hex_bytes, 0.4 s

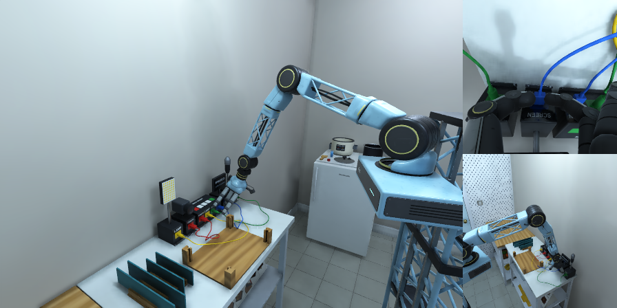R -4 668 1295, -34 93 14, -48 -4 -88, 14, tips 0 -20 157, 30 126 156, 0 18 159, -30 130 152. Camera 710, 0 28 96, 100 -1 0

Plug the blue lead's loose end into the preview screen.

8578097DF800800800CBF8006918AD8007F480B800A199208007BD83E
